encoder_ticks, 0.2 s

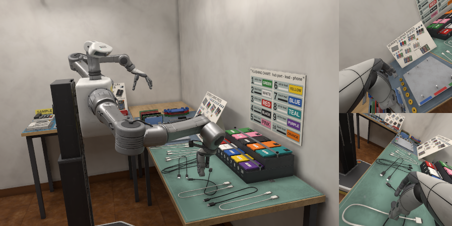R joints 17 82 -23 109 111 -74 -55, 462 -448 61, -15 -8 -99, 18 98 -11, 6, tips 17 35 122, 18 67 124, 6 46 80, -11 44 72. L joints 77 139 -73 129 -70 52 -170, 355 449 333, 0 0 -100, -100 0 0, 104, tips 9 10 133, 25 -112 135, 6 -113 135, -11 -113 131. Torso joints 712. Base. Camera 87 -1536 633, 22 95 -24, 97 -24 -5
2245,2976,1792,3284,3309,1203,1422,6,17,35,122,18,67,124,6,46,80,-11,44,72,2924,3625,1222,3512,1250,2635,119,104,9,10,133,25,-112,135,6,-113,135,-11,-113,131,712,0,0,2048

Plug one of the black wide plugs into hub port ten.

2270,2958,1807,3106,3362,1092,1249,6,17,35,122,18,67,124,6,47,80,-11,44,72,2924,3624,1222,3512,1249,2635,120,104,9,10,133,25,-112,135,6,-113,135,-11,-113,131,712,0,0,2048
